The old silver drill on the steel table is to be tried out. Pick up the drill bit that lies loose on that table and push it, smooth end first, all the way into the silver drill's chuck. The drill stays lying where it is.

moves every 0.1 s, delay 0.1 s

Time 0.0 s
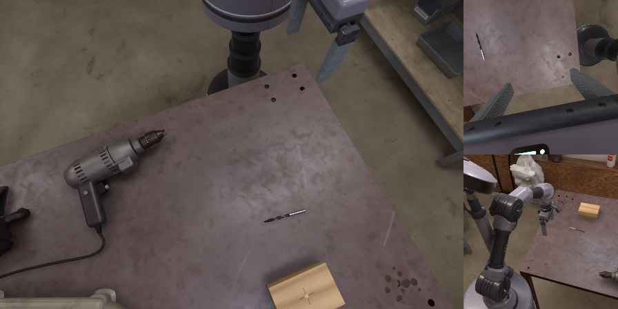C570 R537599337500600500463500593110e521493405

hold
R500502500
R500506500e500506500
R500512500e500513501
R500517500e500518501
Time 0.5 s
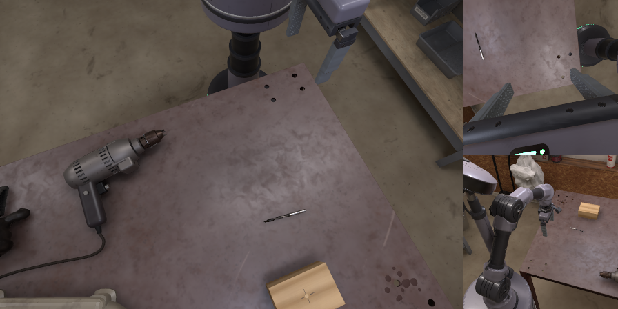C570 R537601337500600500463500593110e521494405

R500521500e500520499
R500526500e501522497
R500524500e500521498
R500520500e500520500
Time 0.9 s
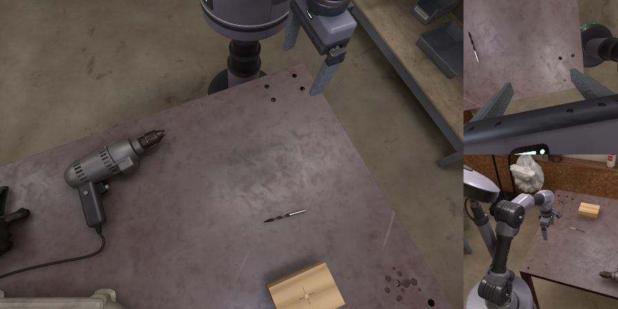C570 R537612337500600500463500593110e521503405

R500519500e500520500
R500520500e500520500
R500520500e500520500
R500520500e500520500
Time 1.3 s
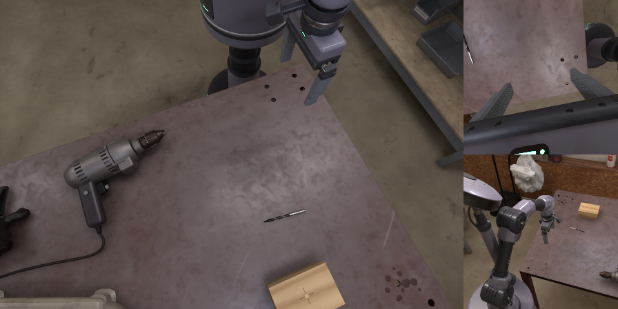C570 R537621337500600500463500593110e521512405

R500519500e500520500
R500519500e500520501
R500520500e500520500
R500519500e500519500
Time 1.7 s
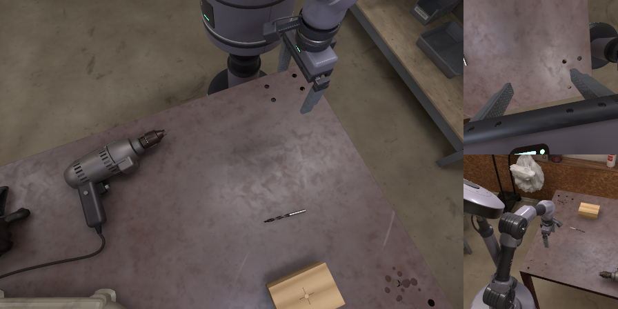C570 R537630337500600500463500593110e521521405

R500519500e500519500
R500519500e500520500
R500520500e500520500
R500517500e500519501
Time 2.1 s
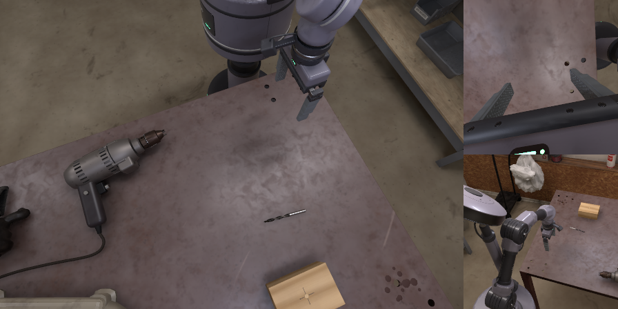C570 R537639337500600500463500593110e521530405

R500513500e499517502
R500507500e499510502
hold
hold
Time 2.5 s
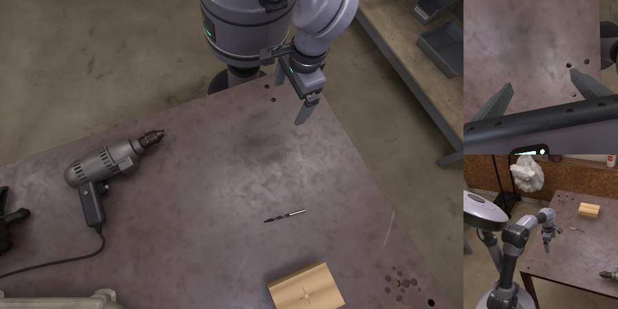C570 R537643337500600500463500593110e521537406

hold
hold
hold
R499501492499497502460
R498503482498495504460
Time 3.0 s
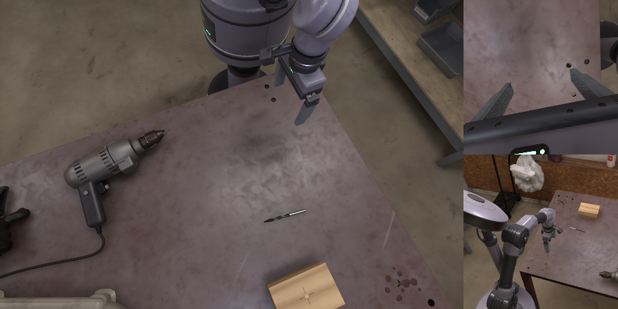C570 R537643337500600500463500593110e521537405

R497505473497492506460
R496505466496489508500
R496506461494488509460
R495506458493487510468
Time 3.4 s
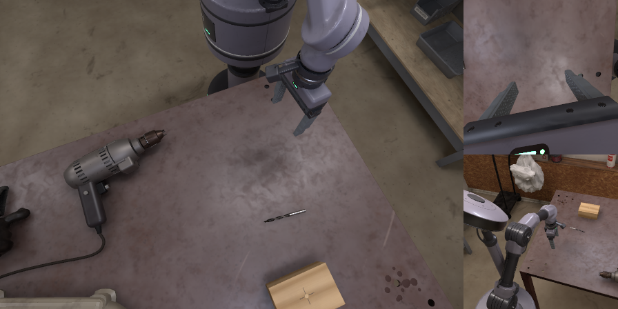C570 R536645326492600496452499588081e523543399

R495506457492487509500
R496506456492487509500
R496505457491486509500
R497505456490486508500
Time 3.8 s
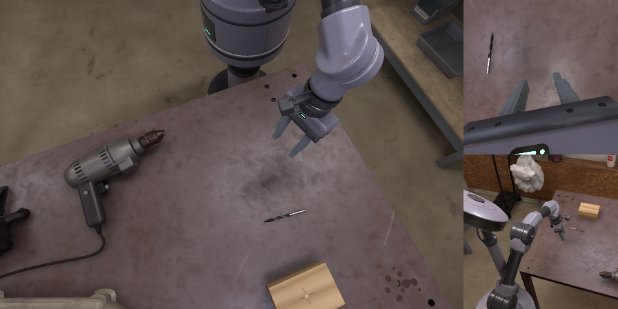C570 R534647310481597486438500578049e527554390

R497505456490487507500
R497505456490487507500
R497505456490486507500
R497505457489486507500
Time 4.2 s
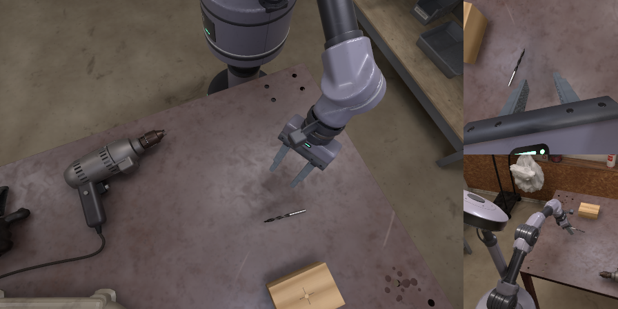C570 R532650288474591468422500562049e529565384

R498506460490488505500
R499505466491490504500
R499504475492492503500
R500502484494494502500
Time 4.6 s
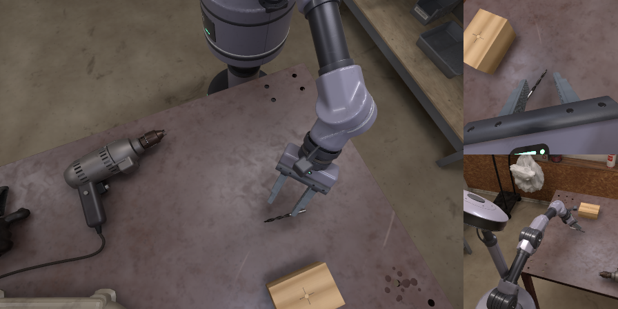C570 R530652272474584452412499547049e529576379

R500501491
hold
hold
hold
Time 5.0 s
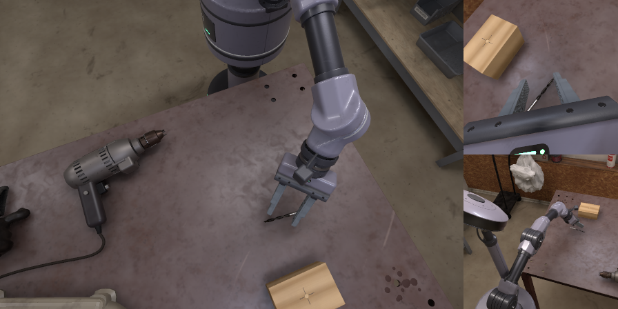C570 R530653267475581447410500543049e528578378

R500505500
R500511500500501500500
R500517500500502500500
R500521501500502500500
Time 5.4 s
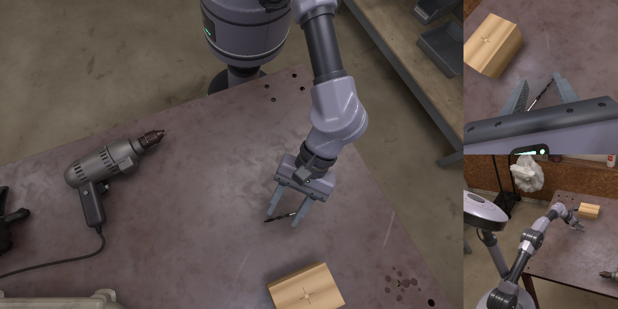C570 R530654267475581447410500543049e528579378

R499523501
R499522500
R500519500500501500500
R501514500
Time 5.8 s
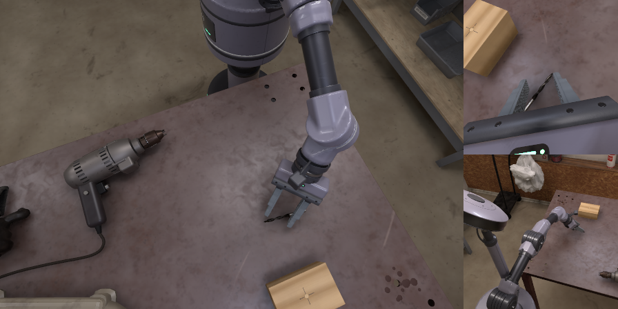C570 R530665267473581448411500545049e529585376

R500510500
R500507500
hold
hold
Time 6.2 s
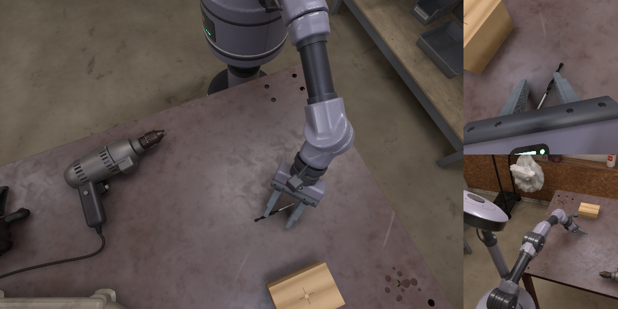C570 R530670267473581448411500546049e529588376

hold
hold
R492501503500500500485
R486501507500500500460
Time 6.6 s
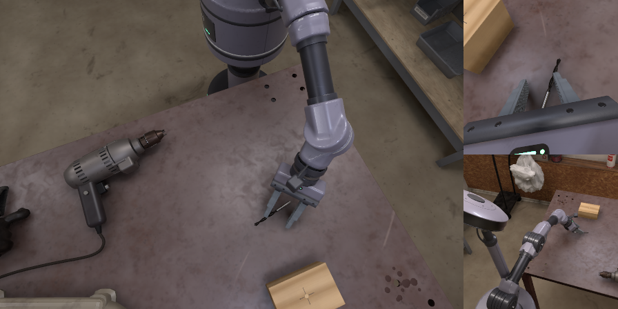C570 R530670267473581448411500546049e529588376

R489501506500500500460
R496501502500500500463
hold
hold
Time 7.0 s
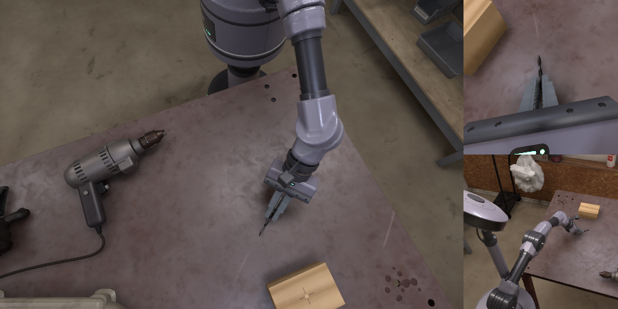C570 R526670269473581447411500546009e527583376

hold
hold
hold
R499499500
R499492500
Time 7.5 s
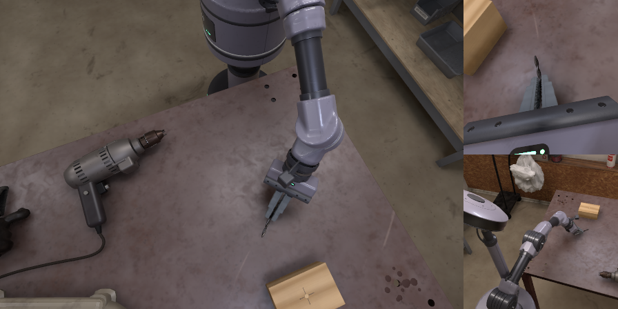C570 R526670269473581447411500546007e527583376

R499482500500499500500
R498475504500494500500
R497472507500489500500
R494473512501486500500
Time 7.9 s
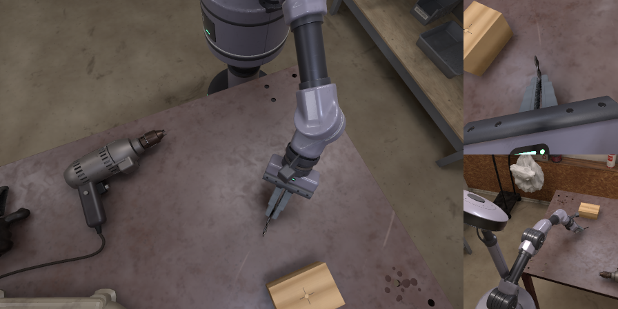C570 R525661270476580445408500539007e526576378

R491476516501483500500
R488481521501482500500
R486488526501482499500
R485494528502482499500
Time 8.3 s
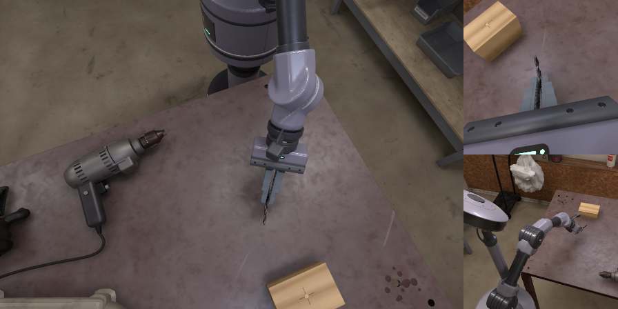C570 R521652278491580441401500515007e519559385

R484497528502482500500
R485499526501483500500
R485500524501484499500
R485501525501483499500
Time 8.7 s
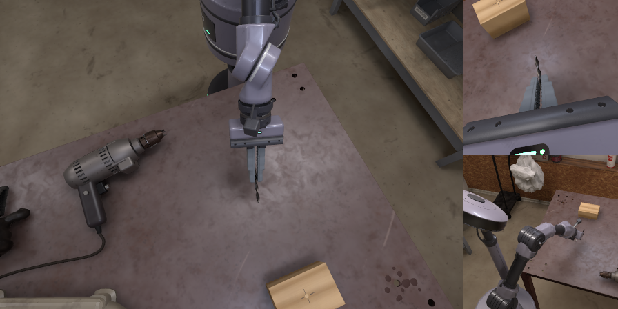C570 R514651291506581442401499488007e510547393

R484500526500482500500
R484500528500482500500
R485501529500482499500
R485505528500481499500
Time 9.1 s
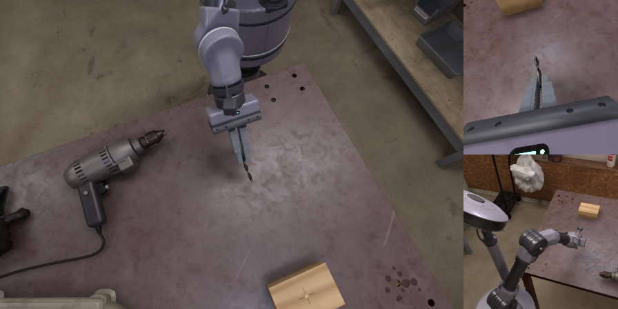C570 R507651303521581445407499463007e501542398

R485509527501481499500
R486516525501481499500
R489523522501481500500
R493527516501482500500
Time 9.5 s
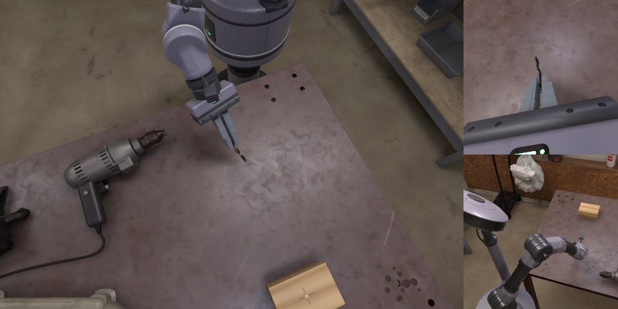C570 R501656314536581453422499438007e492542400

R496528510500484500500
R498524505500487500500
R500517503500491500500
R500512502500495500500
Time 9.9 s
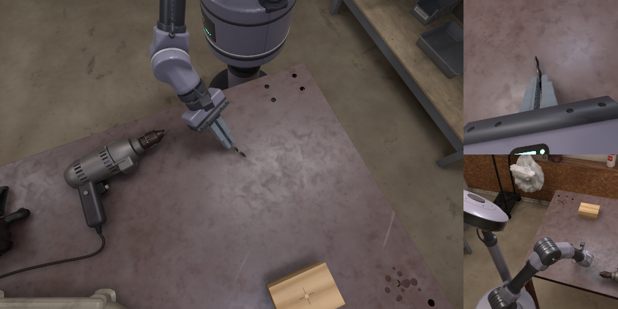C570 R500667318546581463438500422007e486551394

R500508500500498500523
R500505499
R500502500
hold
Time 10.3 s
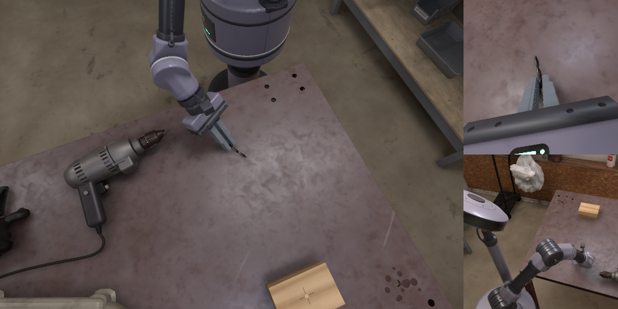C570 R500670319547581465441500420021e485554391

hold
hold
R501498499502500503500
R502497499505499507500
R503495499508499511500
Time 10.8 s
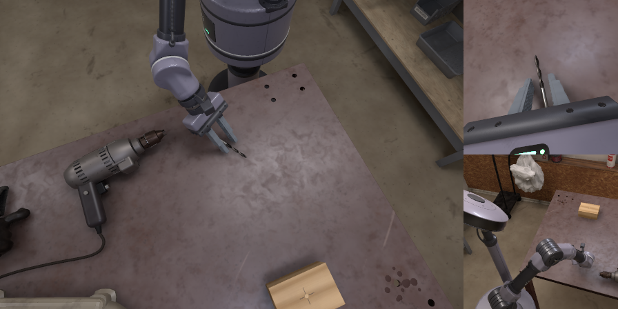C570 R500670318546582466440500420030e486554391

R503494498510500513500
R503495498510500515500
R503496498511499516500
R503498498511499516500
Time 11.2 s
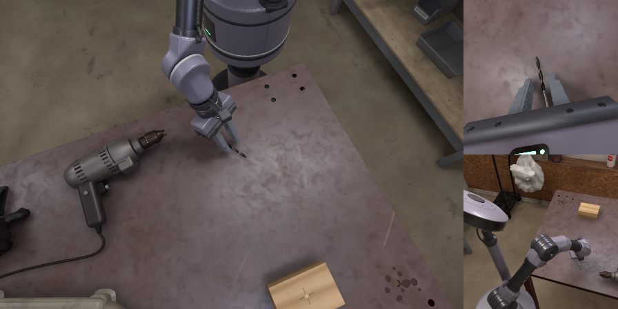C570 R501668318530593478441500419030e493551391

R502500498511500516500
R502501498511500516500
R502503498511499516500
R502505498511499516500
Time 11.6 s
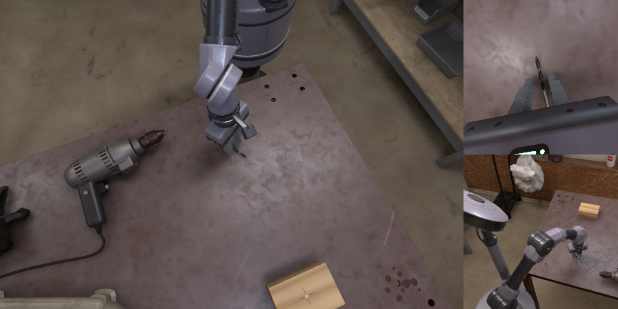C570 R502667317507600495442500419030e502555387

R502506498510500516500
R502505499508500513500
R502505500506500509500
R501506500504500505500
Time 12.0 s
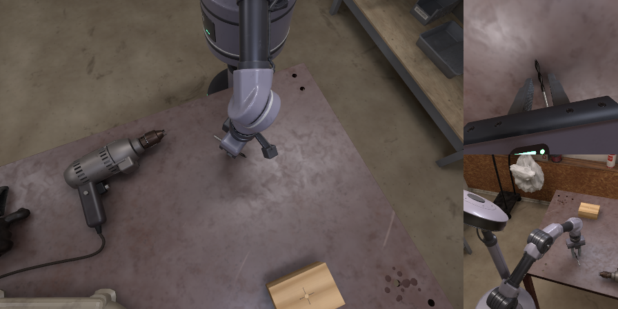C570 R503669316486599510442500418030e510566381

R500506500
R500504500
hold
hold
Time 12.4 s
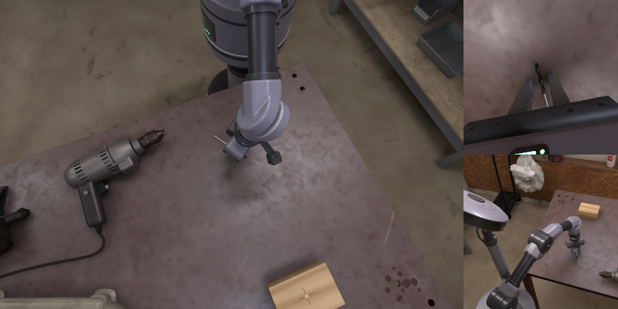C570 R503671316482597513442500418030e512570379

R500500500500500500470
hold
hold
hold
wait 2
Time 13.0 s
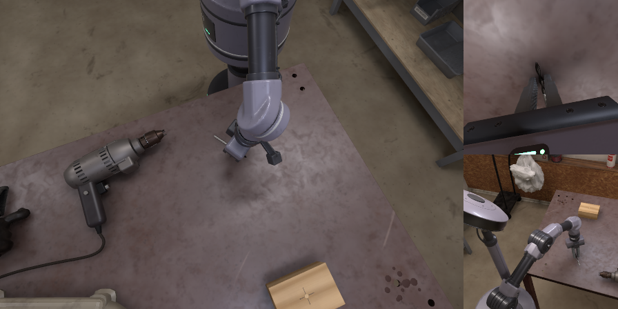C570 R503671316482597513442500418007e512570379

hold
hold
R500499500
R500492500
R499483500500499500500
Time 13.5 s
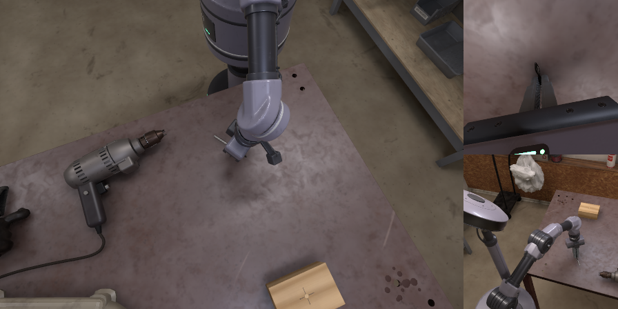C570 R503671316482597513442500418006e512570379

R497477503500494500500
R496476505500489500500
R494476507500486500500
R492477509500484500500
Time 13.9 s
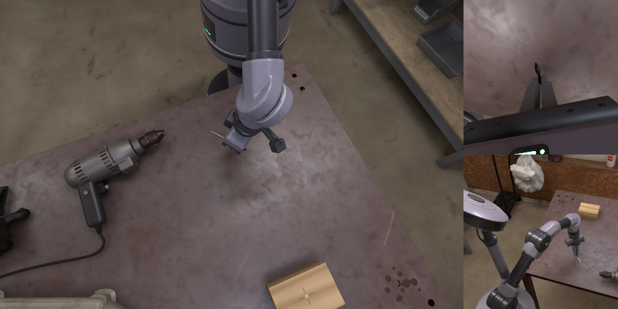C570 R502661318481598510453499412006e512562383

R489481513501483500500
R486486516501482500500
R485491517501482500500
R484494518501483500500
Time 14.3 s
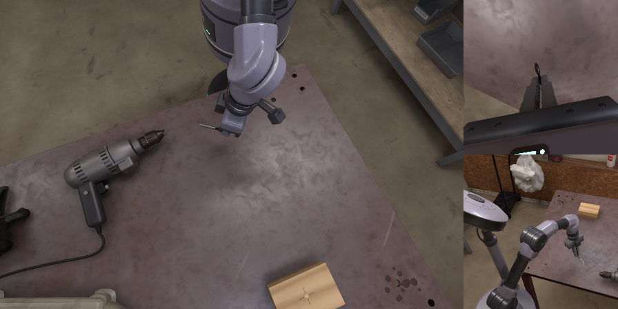C570 R496653324479598504478499402006e510551390

R483496519500483500500
R483498520500482500500
R483500519501482500500
R482503517501483500500
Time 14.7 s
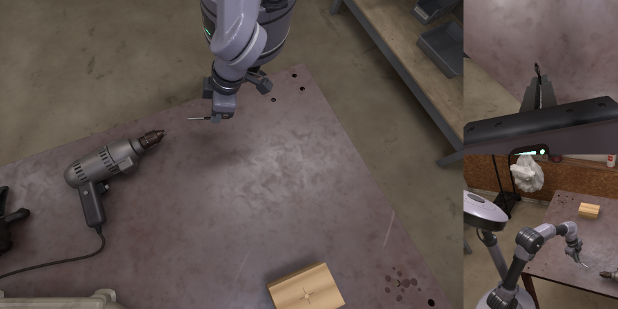C570 R489652332479598498506499400006e506541399

R481506514500483500500
R481509512500483500500
R481512506500483500500
R482515501500484500500
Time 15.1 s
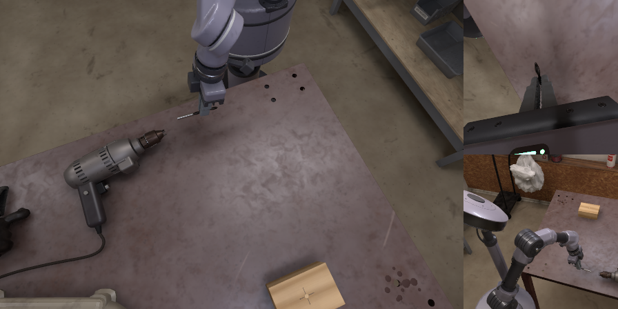C570 R480655338481598493533500406006e502537404

R487514498500487501500
R491510496500490501500
R493505496500495500500
R493501496
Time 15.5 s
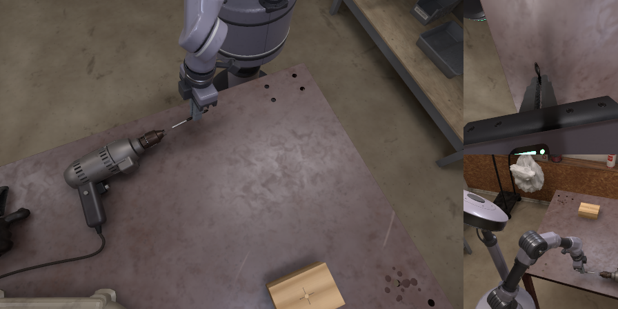C570 R475661337482598490550501413006e498540402

R494500496
R496500497
hold
R499500500
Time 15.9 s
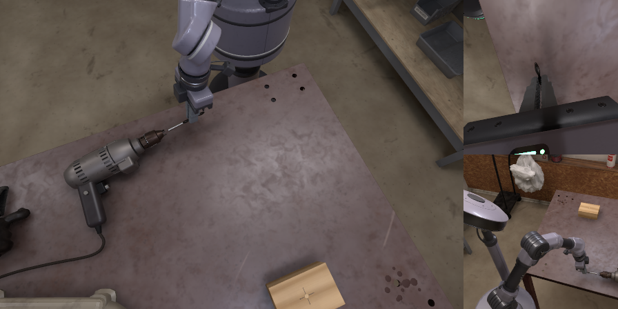C570 R473661336482598490550500413006e496541401

hold
hold
R499499499
hold
R496499498
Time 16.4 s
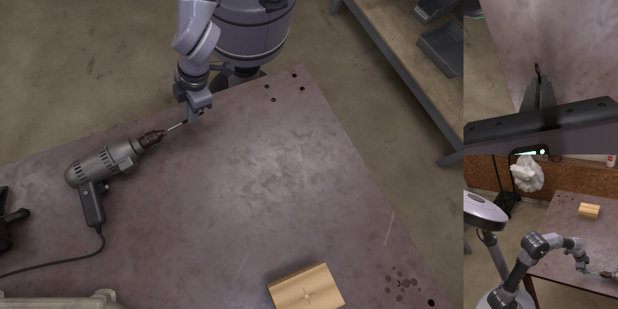C570 R472661336482598490550500413006e496541401

R494499496
R495500497
R497501498
R499500499
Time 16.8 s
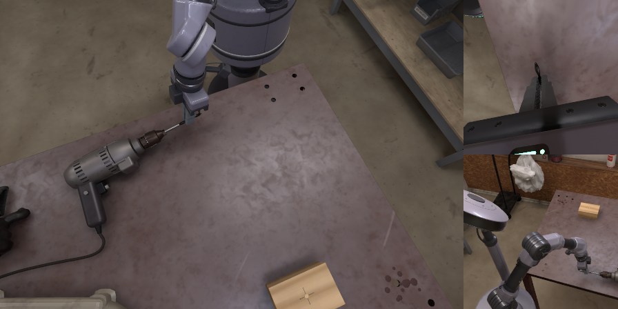C570 R470661335482598490550500413006e495541400

hold
hold
R499499500
R498499499
R498500498
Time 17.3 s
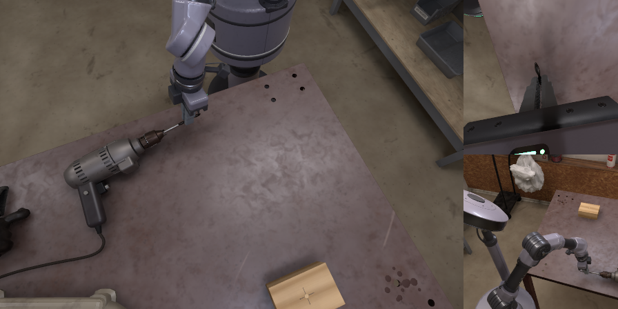C570 R470661334482598490550500413006e495542400

R497500498
R497500498
R498500499
R499500499
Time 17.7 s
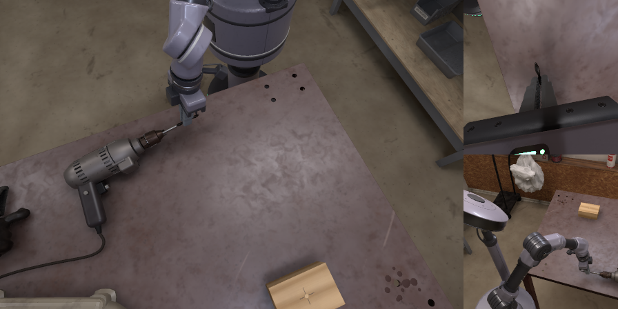C570 R469661334482598490550500413006e494542399

hold
hold
R497500499
R493500497
R491501495
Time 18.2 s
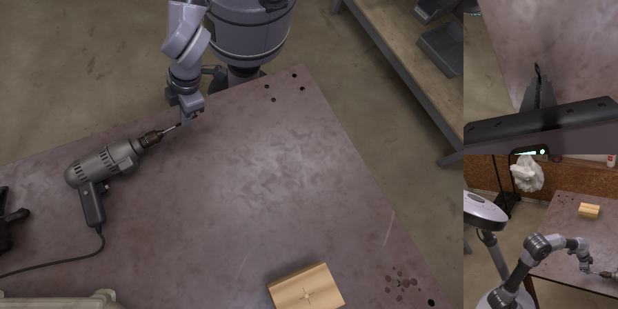C570 R468661333482598490550500413006e494542399

R490501494
R490500494
R490500494
R491500495
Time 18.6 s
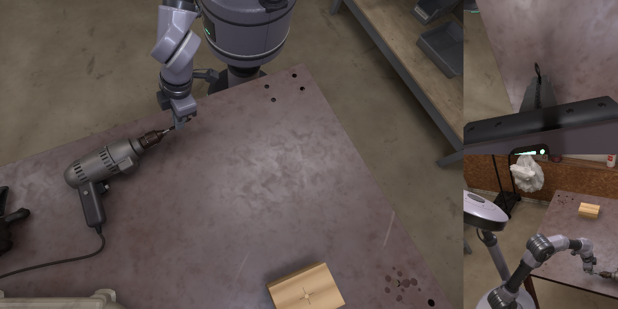C570 R463661330482598490550500413006e492544398

R492500496
R494500496
R495500496
R496500498
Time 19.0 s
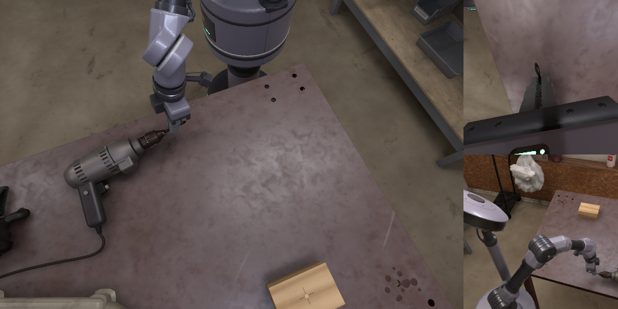C570 R460661328482598490549500413006e490546396

R497500498
hold
R499500499
hold
hold
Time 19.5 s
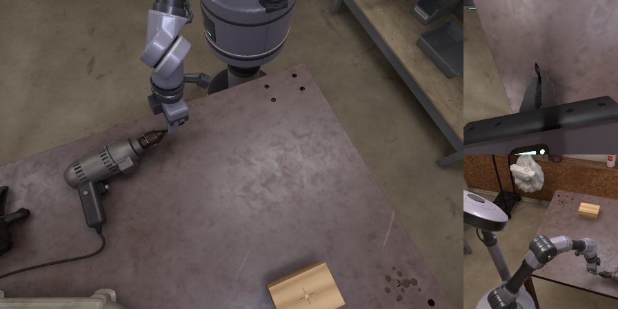C570 R459661328482598490549500413006e489547396

R499500499499499500529
hold
hold
R499500499500500501500
hold
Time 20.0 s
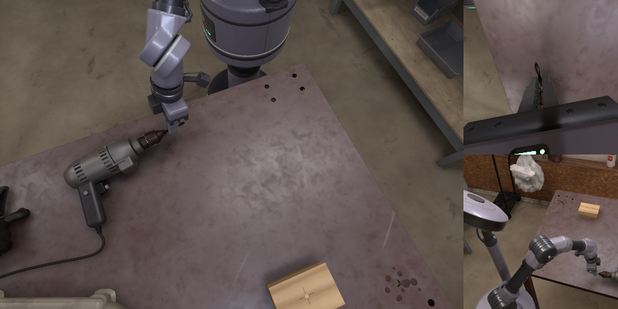C570 R459661328483598489550499414021e489547396

hold
R501495501
R503487502
R507477504
